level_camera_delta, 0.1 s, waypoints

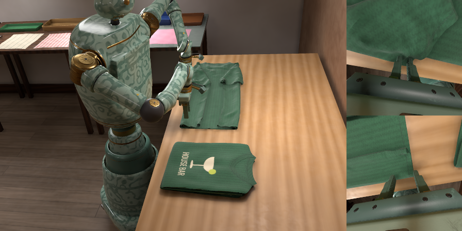R -25 920 1383, 0 100 1, -16 1 -99, 46. L -12 979 1796, 1 100 -1, -17 -1 -99, 14. Base. Camera 993, -5 56 83, 100 10 0

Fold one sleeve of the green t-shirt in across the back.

R501500500500500500500 L502502502500500501493 B500499500
